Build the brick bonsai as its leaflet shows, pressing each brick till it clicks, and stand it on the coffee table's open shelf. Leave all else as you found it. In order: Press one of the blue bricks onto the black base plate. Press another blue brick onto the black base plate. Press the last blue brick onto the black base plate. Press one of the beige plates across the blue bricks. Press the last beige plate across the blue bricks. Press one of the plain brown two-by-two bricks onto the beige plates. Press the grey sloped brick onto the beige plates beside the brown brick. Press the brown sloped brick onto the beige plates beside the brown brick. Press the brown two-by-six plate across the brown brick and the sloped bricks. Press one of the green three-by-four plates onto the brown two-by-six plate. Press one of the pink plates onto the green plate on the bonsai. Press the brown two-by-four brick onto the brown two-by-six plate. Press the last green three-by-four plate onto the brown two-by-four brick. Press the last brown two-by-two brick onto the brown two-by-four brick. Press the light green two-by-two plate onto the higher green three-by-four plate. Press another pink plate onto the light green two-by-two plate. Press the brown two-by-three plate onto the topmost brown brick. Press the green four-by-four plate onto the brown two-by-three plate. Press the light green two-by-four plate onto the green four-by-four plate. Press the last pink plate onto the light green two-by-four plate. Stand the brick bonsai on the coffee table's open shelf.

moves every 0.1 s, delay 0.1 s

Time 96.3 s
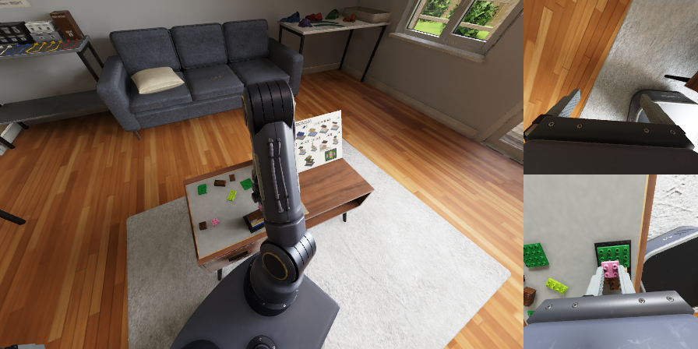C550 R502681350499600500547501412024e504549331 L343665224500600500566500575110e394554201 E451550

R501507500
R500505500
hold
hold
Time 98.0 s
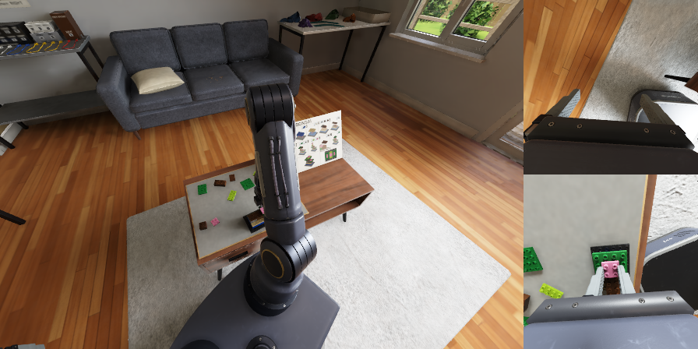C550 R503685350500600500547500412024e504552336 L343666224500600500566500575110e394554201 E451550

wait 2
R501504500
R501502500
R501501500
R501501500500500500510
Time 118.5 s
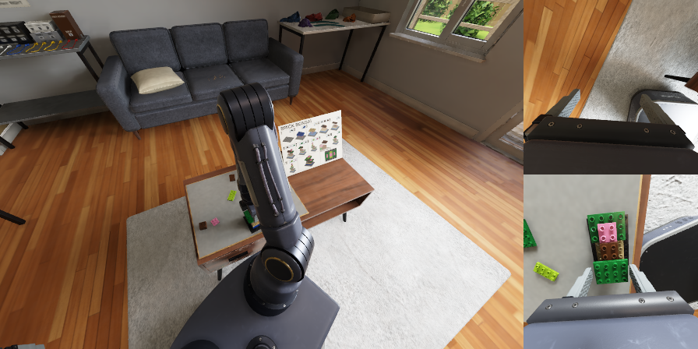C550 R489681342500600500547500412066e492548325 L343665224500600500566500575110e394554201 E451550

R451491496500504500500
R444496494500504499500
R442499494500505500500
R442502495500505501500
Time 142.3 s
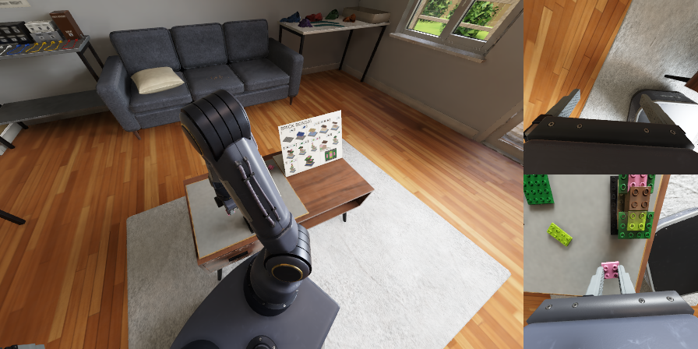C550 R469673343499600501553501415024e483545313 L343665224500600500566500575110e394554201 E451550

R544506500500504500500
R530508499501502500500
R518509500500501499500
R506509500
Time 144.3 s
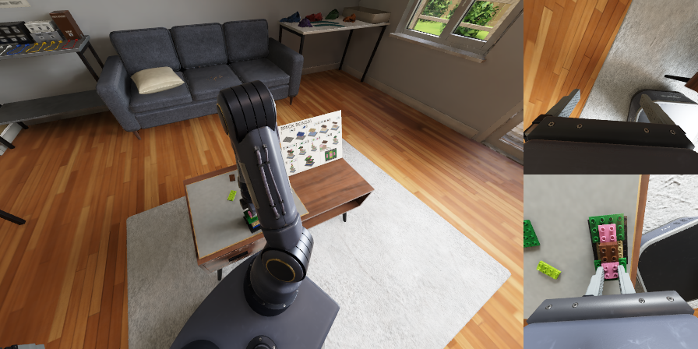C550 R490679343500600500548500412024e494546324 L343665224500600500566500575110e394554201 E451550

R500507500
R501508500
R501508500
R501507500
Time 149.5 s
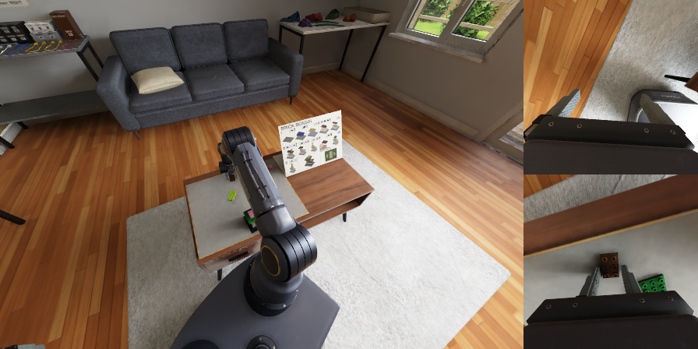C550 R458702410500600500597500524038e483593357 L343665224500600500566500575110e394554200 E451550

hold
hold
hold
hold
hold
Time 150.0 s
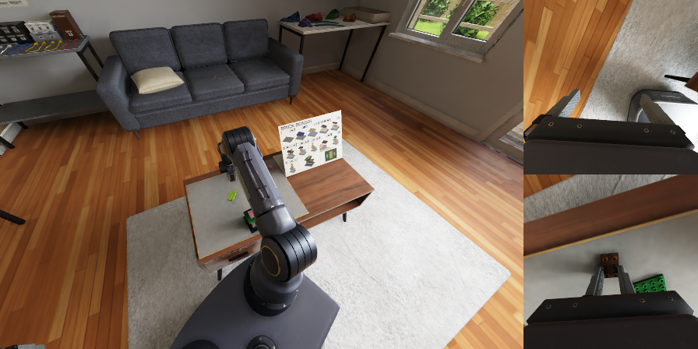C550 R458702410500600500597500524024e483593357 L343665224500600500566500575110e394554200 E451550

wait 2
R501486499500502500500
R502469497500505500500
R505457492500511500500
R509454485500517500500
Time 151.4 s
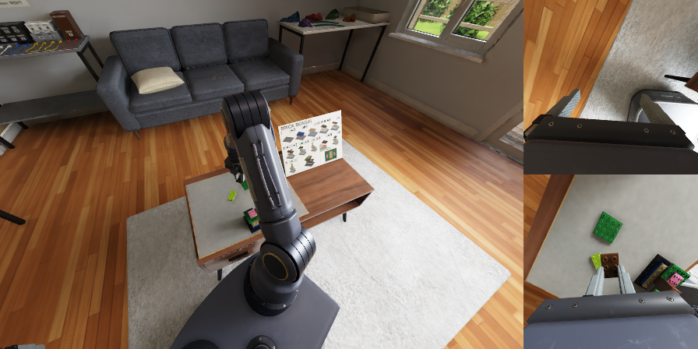C550 R475672382499600501589501454024e492554334 L343665224500600500566500575110e394554201 E451550

R529502455499525500500
R529502453500524500500
R528502454500521499500
R527504458499517499500
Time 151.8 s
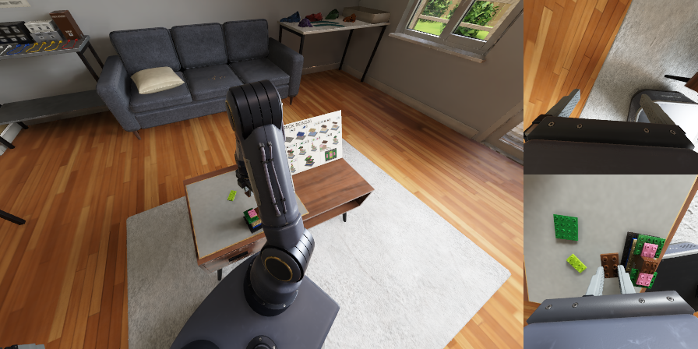C550 R489672359499600501562501422024e499545323 L343665224500600500566500575110e394554201 E451550

R522506467499513500500
R516507476500508500500
R508508487500503500500
R503509495
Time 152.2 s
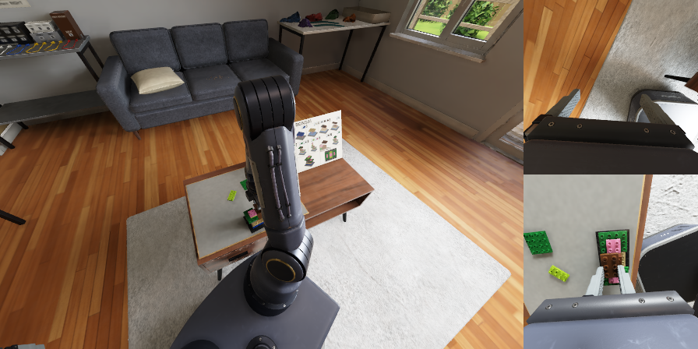C550 R496673347500600500548500412024e501543321 L343665224500600500566500575110e394554201 E451550

R501508500
hold
R500503501
hold
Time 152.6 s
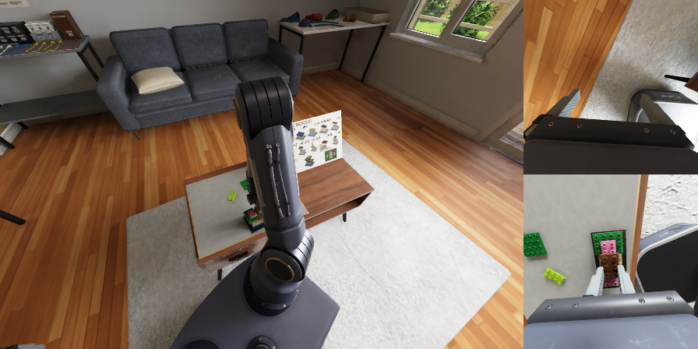C550 R497675346500600500548500412024e501544323 L343665224500600500566500575110e394554201 E451550

hold
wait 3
R501503500
hold
hold
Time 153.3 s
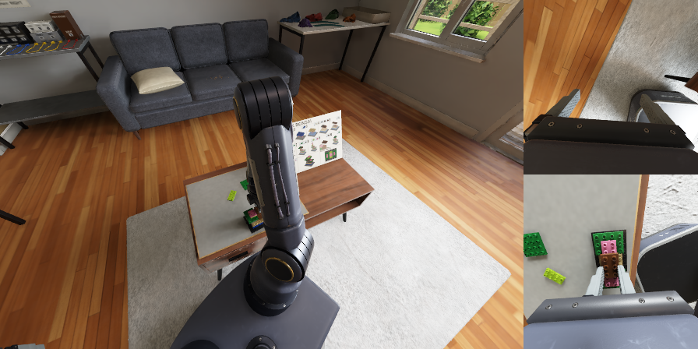C550 R497676346500600500548500412024e501544323 L343665224500600500566500575110e394554201 E451550

hold
R500503501500501500500
hold
R500504501
R501504501
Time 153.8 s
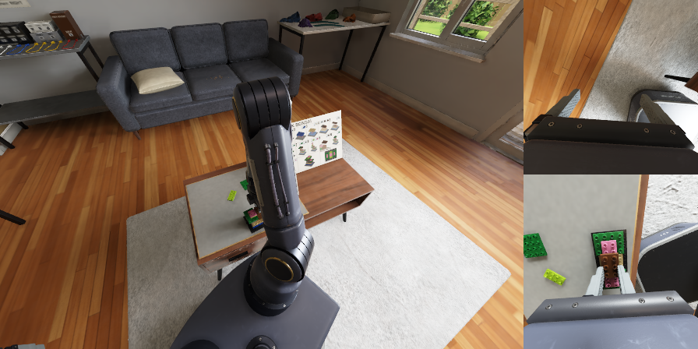C550 R497676346500600500547500412024e500545324 L343665224500600500566500575110e394554201 E451550

R501505500
R501505500
R501505500
R501506500
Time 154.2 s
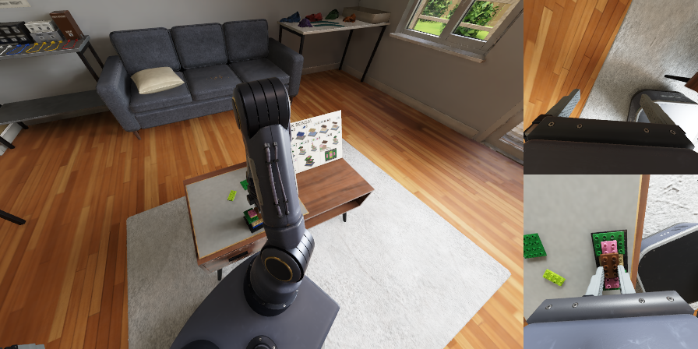C550 R497677347500600500547500412024e500545325 L343665224500600500566500575110e394554201 E451550

R501508500
R501509500
hold
hold
R501505500
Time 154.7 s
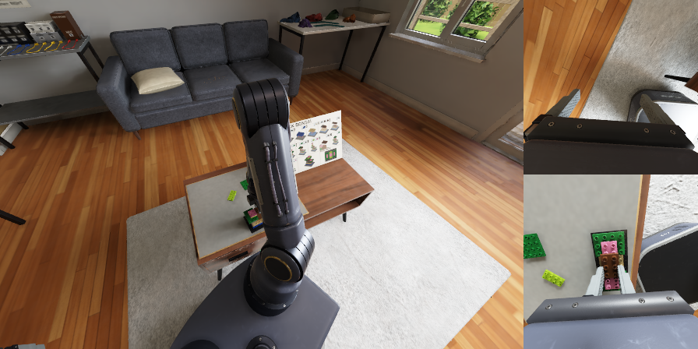C550 R497678347500600500547500412024e500546326 L343666224500600500566500575110e394554201 E451550

R501503500
R501502500
R501502500500500500510
hold
hold
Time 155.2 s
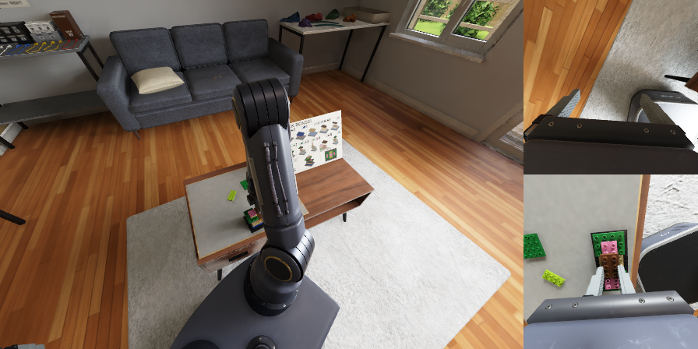C550 R497678346500600500547500412025e500546326 L343665224500600500566500575110e394554201 E451550

hold
R500500501
R499491505
R497482512500500500536
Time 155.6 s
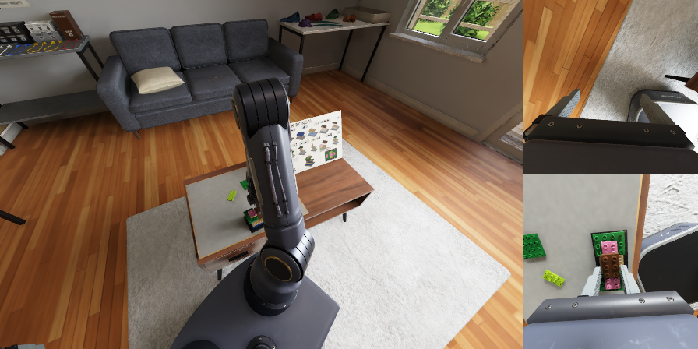C550 R497677347500600500547500412034e500546325 L343665224500600500566500575110e394554201 E451550

R491485530
R485493548500499500500
R483499556
R482500557500499500500
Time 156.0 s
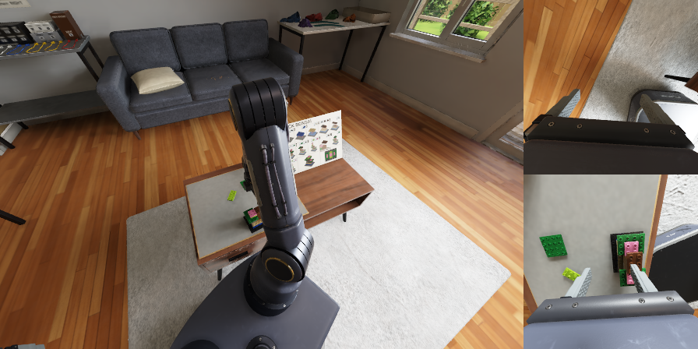C550 R492671362500600500548500412070e499545324 L343665224500600500566500575110e394554201 E451550

R482504557
R483509555501498501500
R484518553
R486528547501499500500
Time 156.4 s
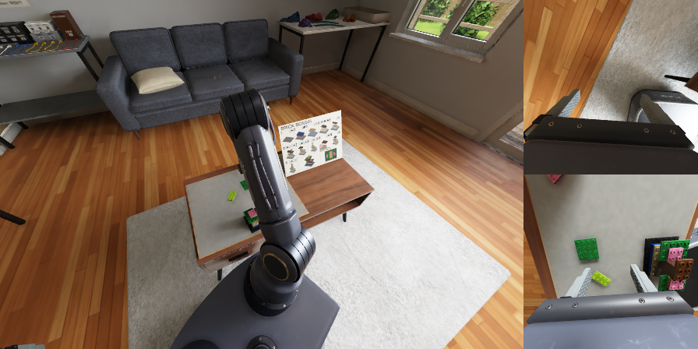C550 R485674386500600500550500413070e491555335 L343665224500600500566500575110e394554201 E451550

R489539537501499500500
R493544524
R496540512
R499531505
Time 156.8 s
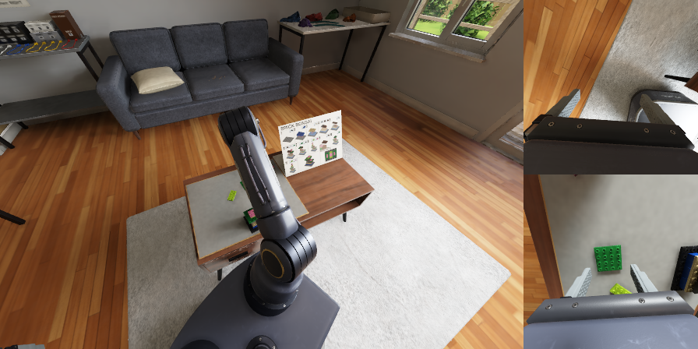C550 R480690400500600500550499414070e485572347 L343665224500600500566500575110e394554200 E451550

R500517501
hold
R500501499500499500500
hold
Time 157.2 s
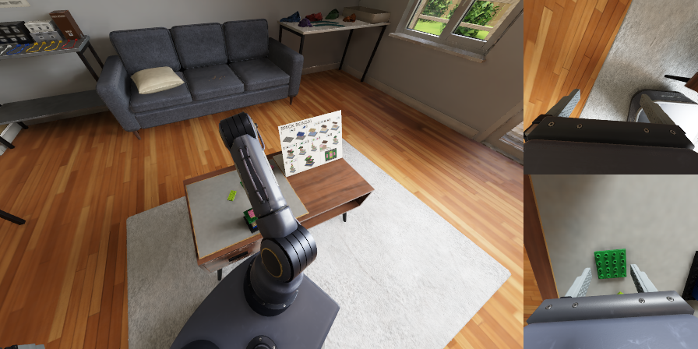C550 R480696401500600500551500414070e484578351 L343665224500600500566500575110e394554200 E451550

hold
hold
hold
R500500500
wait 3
R501509499
R501518499
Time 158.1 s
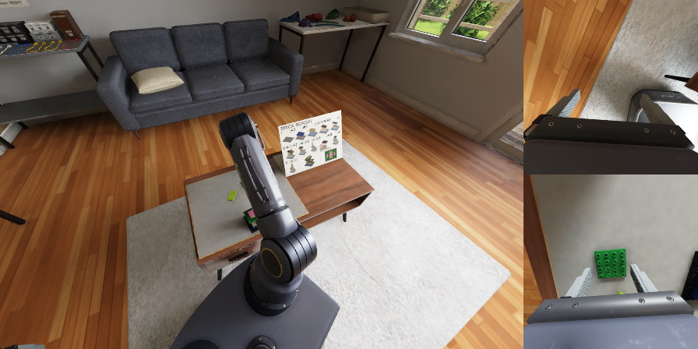C550 R480695400500600500551500414070e484578351 L343665224500600500566500575110e394554200 E451550

R500517500
R501510501
R501505500
hold
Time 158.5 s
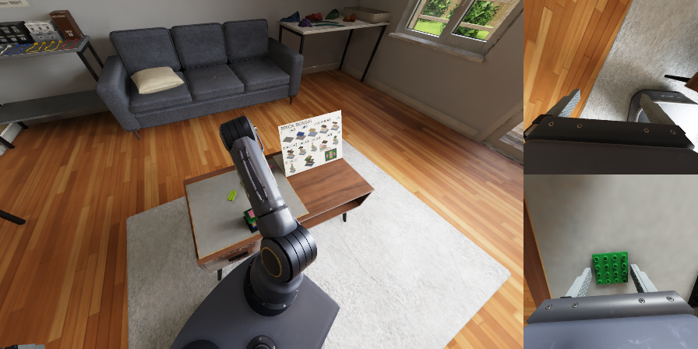C550 R480701400500600500551500414070e484582353 L343665224500600500566500575110e394554200 E451550

hold
R500501500500500501460
R500501500500500501460
R500501500500500500460
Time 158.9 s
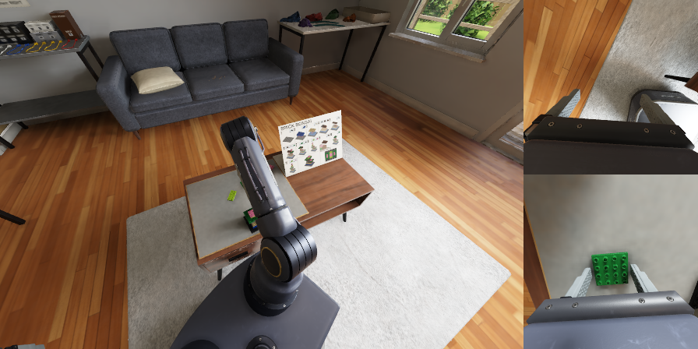C550 R480702400500600500551500414069e484583353 L343665224500600500566500575110e394554200 E451550

R500500499500500500460
R500500499500500500490
R501501500500500500490
R501501500500500500490
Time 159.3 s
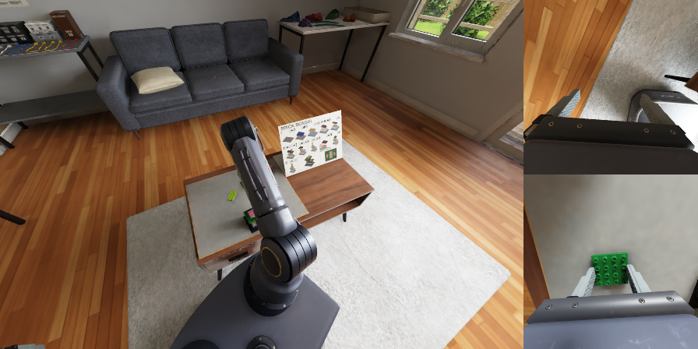C550 R480702400500600500551500414056e484583353 L343665224500600500566500575110e394554200 E451550

hold
hold
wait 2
R500486499
R501469498
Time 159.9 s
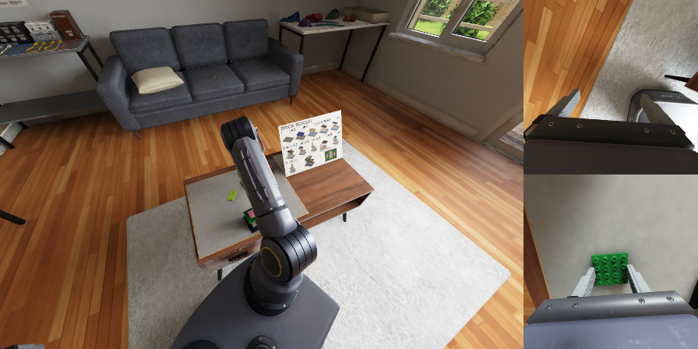C550 R480701400500600500551500414056e484583353 L343665224500600500566500575110e394554200 E451550

R503455493
R505448485500501500500
R509450473
R513459462500501500500
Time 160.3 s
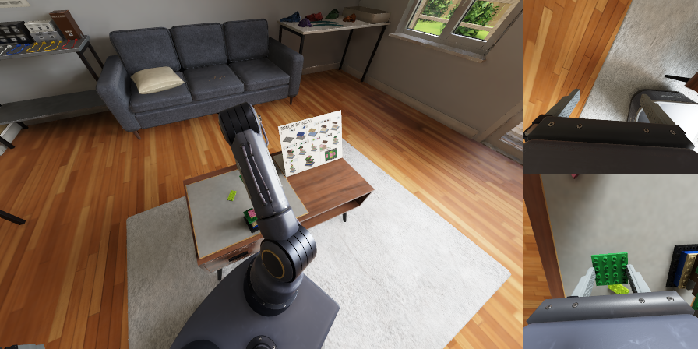C550 R481681396499600501550501414056e487568345 L343665224500600500566500575110e394554200 E451550

R516472452
R517484445499501499500
R518494443499502499500
R519500443
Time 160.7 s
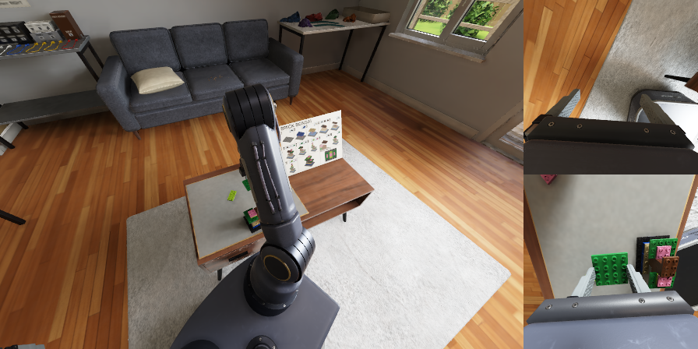C550 R488670375500600501549501413056e494551331 L343665224500600500566500575110e394554201 E451550

R519503445
R517504448
R513506459499501500500
R509507472
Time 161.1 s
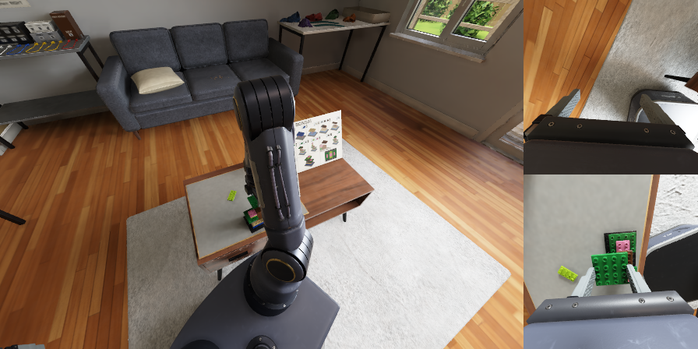C550 R495670352500600501548501412056e501543321 L343665224500600500566500575110e394554201 E451550

R505509485
R502509495
R501508500
R501505501
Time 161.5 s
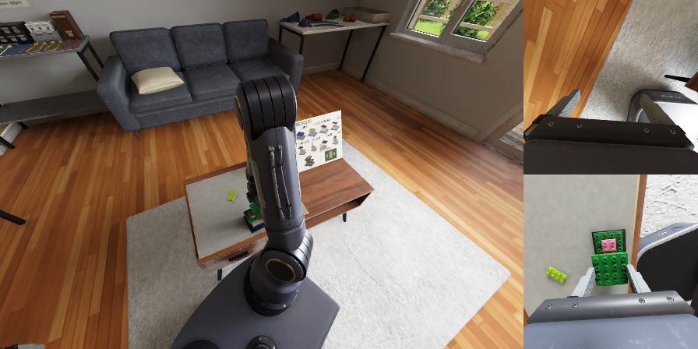C550 R497673346500600500547500412056e502543320 L343665224500600500566500575110e394554201 E451550

hold
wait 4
R501503500
hold
hold
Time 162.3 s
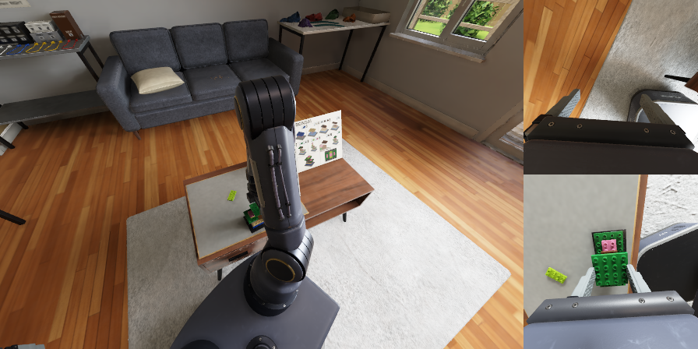C550 R497674346500600500548500412056e502543321 L343665224500600500566500575110e394554201 E451550

hold
R500504501
R500506501
R501506501
R501505500
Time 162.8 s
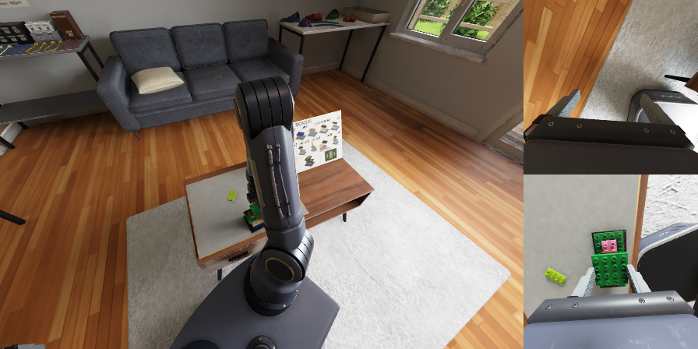C550 R497675346500600500548500412056e501544323 L343665224500600500566500575110e394554201 E451550

R500507500
R500510500
R501512500
R501513500
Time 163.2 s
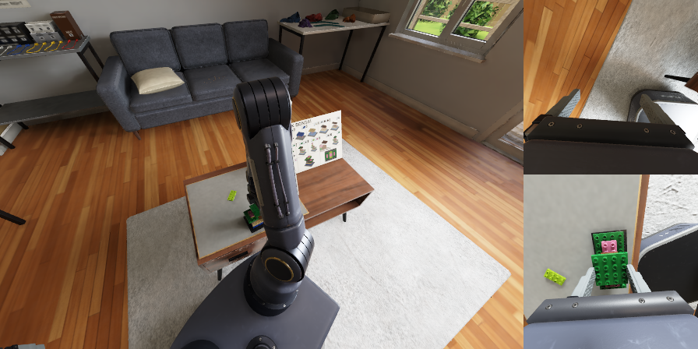C550 R497677347500600500548500412056e500545325 L343666224500600500566500575110e394554201 E451550

hold
hold
R501507500
R501503500
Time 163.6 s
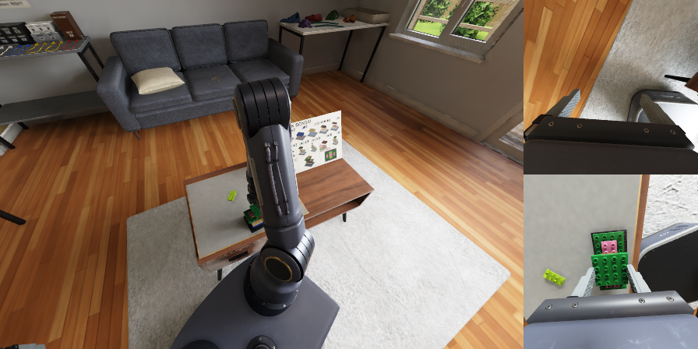C550 R497677347500600500547500412056e500545325 L343666225500600500566500575110e394554201 E451550

R501502500
R501502500501499500510
hold
hold
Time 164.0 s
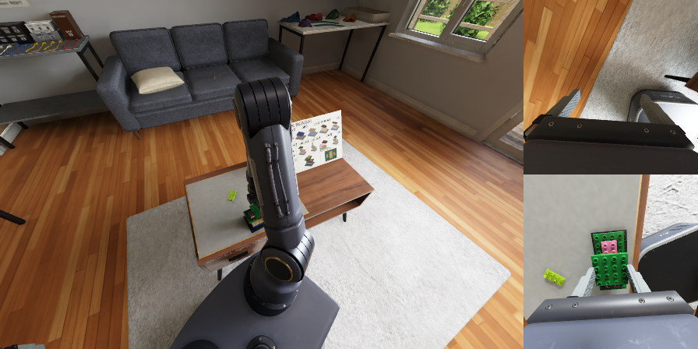C550 R497676347500600500548500412056e500545324 L343665224500600500566500575110e394554201 E451550

hold
R500500500
R499489501
R496478504500498500472
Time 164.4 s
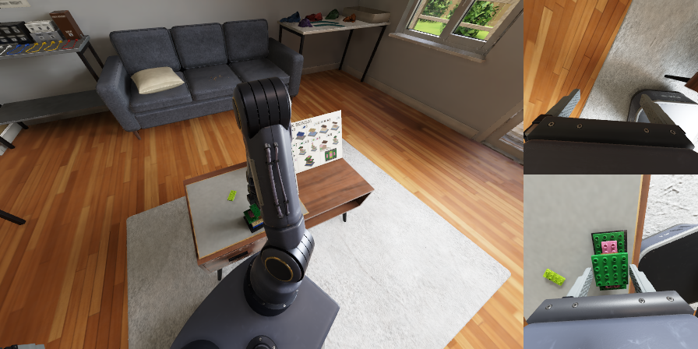C550 R497676347500600500548500412066e500545324 L343665224500600500566500575110e394554201 E451550

R484478515500493500500
R471483527500488500500
R465491533500484500500
R463496535500482500500
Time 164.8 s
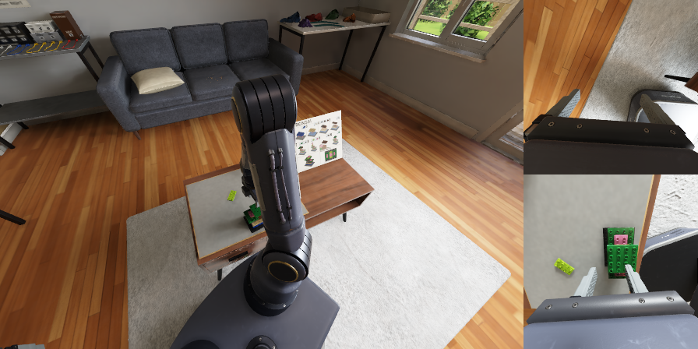C550 R490667353500600500556500417043e500541317 L343665224500600500566500575110e394554201 E451550

R463502535500481500500
R464506533500480501500
R465513532500479501500
R469521530500480501500
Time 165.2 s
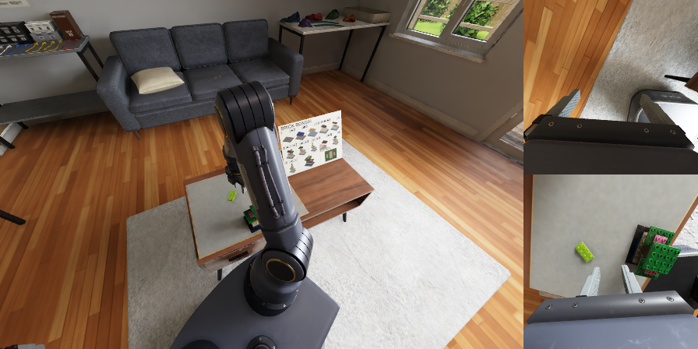C550 R474667368500600500577500437038e492548324 L343665224500600500566500575110e394554201 E451550

R473532525500480500500
R479539520501481500500
R486544513501483501500
R492544508501487501500
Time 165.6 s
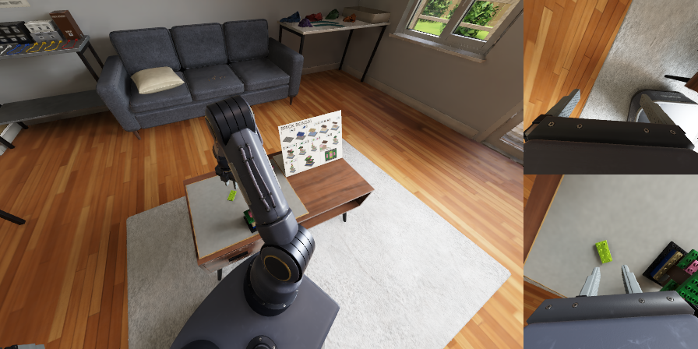C550 R462679379501600500593499462038e482560336 L343665224500600500566500575110e394554201 E451550

R497536504501491501500
R499526501500494501500
R500514500
R501506500
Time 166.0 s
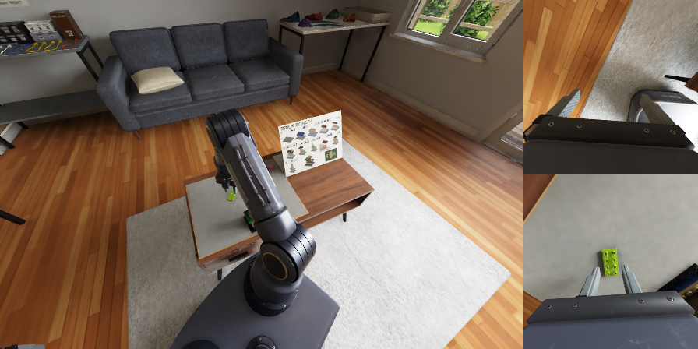C550 R460695381500600500597500477038e479572344 L343665224500600500566500575110e394554200 E451550

R501501500
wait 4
R500500500
hold
hold
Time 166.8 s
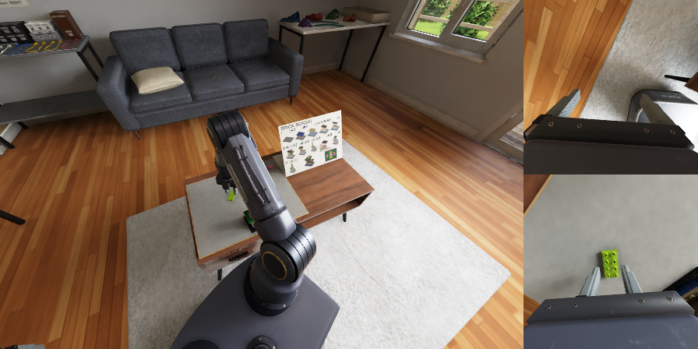C550 R460695381500600500597500477038e479572344 L343665224500600500566500575110e394554201 E451550

hold
R501510499
R500518499
R500517500
R500510500
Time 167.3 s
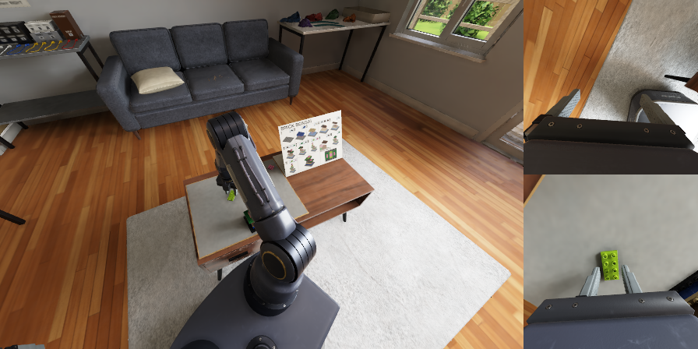C550 R460699381500600500597500477038e478575345 L343665224500600500566500575110e394554201 E451550

R500505500
hold
R501501500
R501501500500500500462
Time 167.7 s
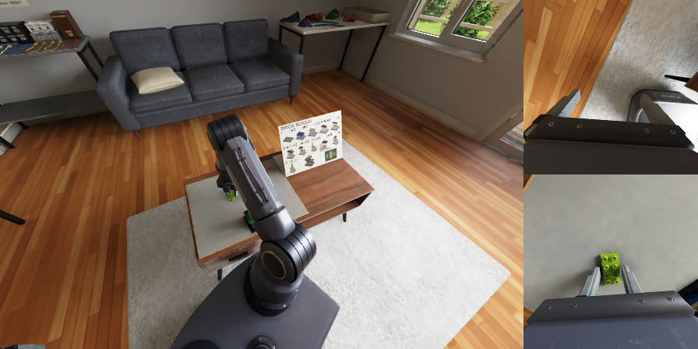C550 R460702381500600500597500477038e477577346 L343665224500600500566500575110e394554201 E451550

hold
hold
hold
hold
hold
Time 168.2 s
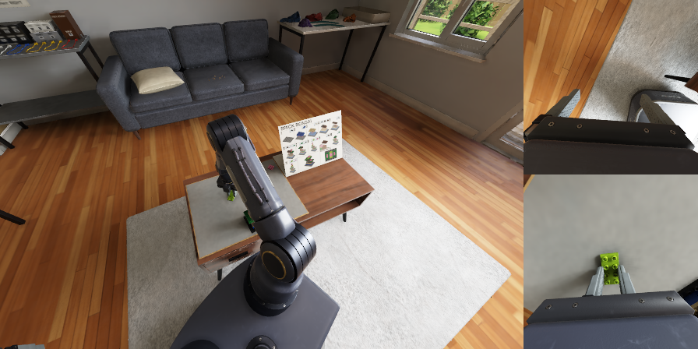C550 R460702381500600500597500477024e477577346 L343665224500600500566500575110e394554201 E451550

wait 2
R501486500501498500500
R501469499501495500500
R504456495500491500500
R509450491499487500500
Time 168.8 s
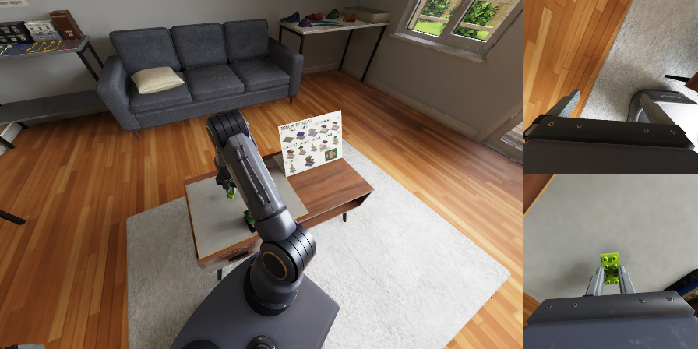C550 R460693380500600501598501482024e479571344 L343665224500600500566500575110e394554201 E451550

R517450485499484500500
R524456479500482499500
R532468472500480499500
R537479466500480500500
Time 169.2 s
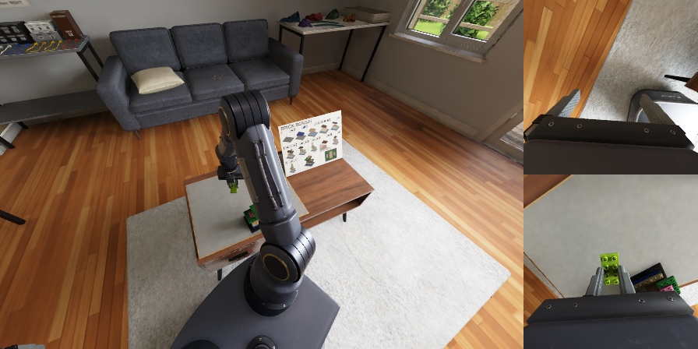C550 R468672373500600501600500507024e491555334 L343665224500600500566500575110e394554201 E451550

R541490463499480500500
R541498462499481499500
R541502463500483499500
R539504465500486500500
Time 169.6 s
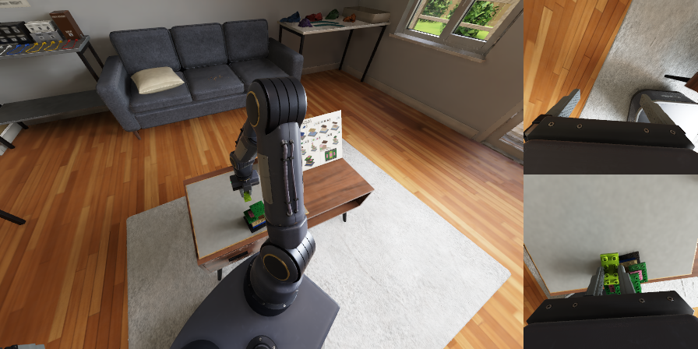C550 R485668357500600500594500535024e507545326 L343665224500600500566500575110e394554201 E451550

R531506472500490500500
R521507480500494500500
R511508489499497499500
R505509497
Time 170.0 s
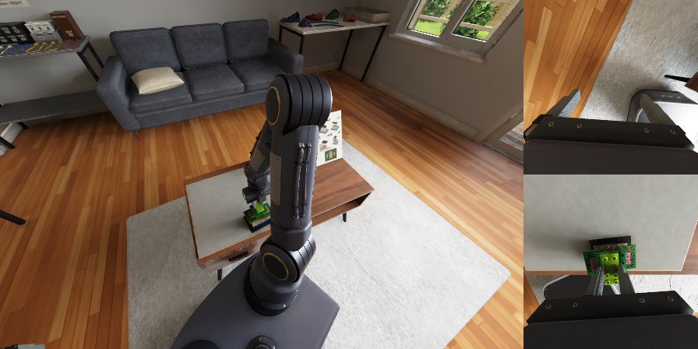C550 R497670347500600500588500547024e515542321 L343665224500600500566500575110e394554201 E451550

R501507500500500500500
R500505500
hold
hold
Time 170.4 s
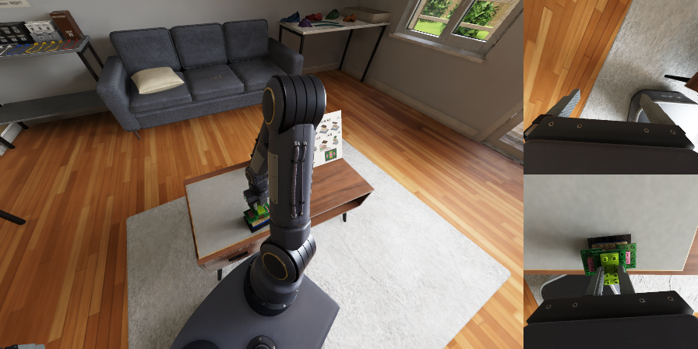C550 R497672346500600500588500548024e514543323 L343665224500600500566500575110e394554201 E451550

hold
R499502501
R499503501
R500503501
R500503500
R500504500
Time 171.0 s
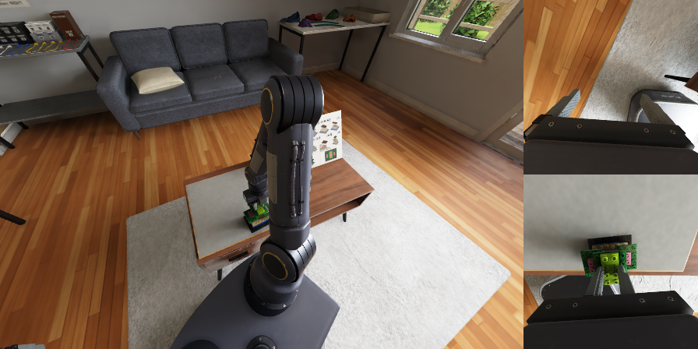C550 R497673347500600500588500548024e513543324 L343665224500600500566500575110e394554201 E451550

R501505500
R501506500
R501508500
R500511500
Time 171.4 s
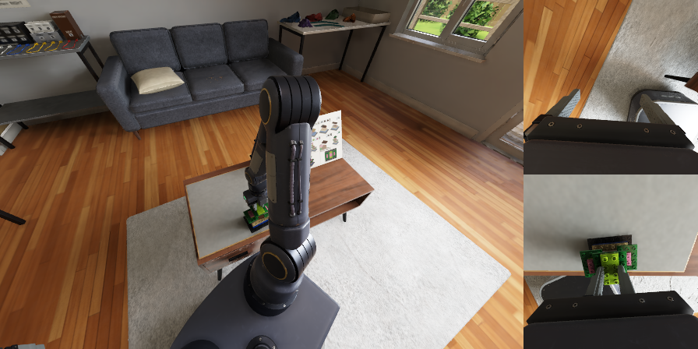C550 R497674347500600500588500548024e512544325 L343665224500600500566500575110e394554201 E451550

R501513500
R501512500
R501511500
hold
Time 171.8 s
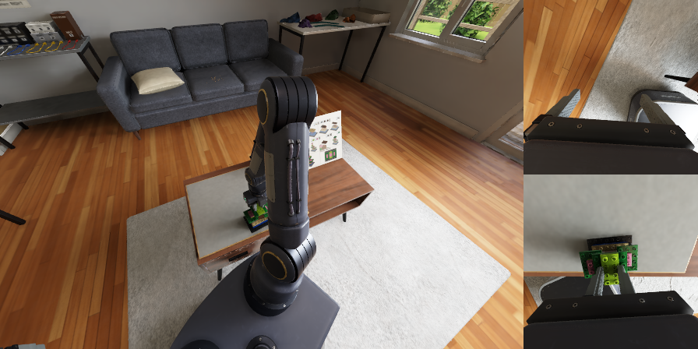C550 R497675347500600500588500548024e511544327 L343666224500600500566500575110e394554201 E451550

hold
R501505500
R501502500
R501501500
R501501500500500500510
